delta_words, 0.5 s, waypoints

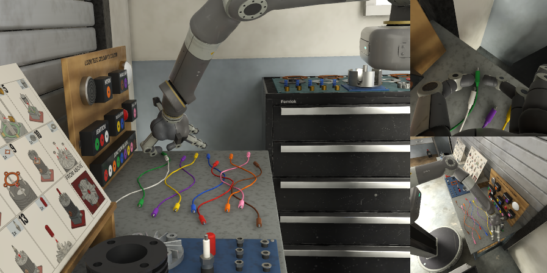R -141 392 1401, -22 75 62, 88 -12 46, 15, tips 0 -20 158, 30 124 158, 0 18 160, -30 124 158. Base. Camera 411, -1 24 97, 100 3 0

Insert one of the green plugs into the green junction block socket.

R down 13 tipaway 0 open 1t500500500i500501499m500500500r500501499 B500500500
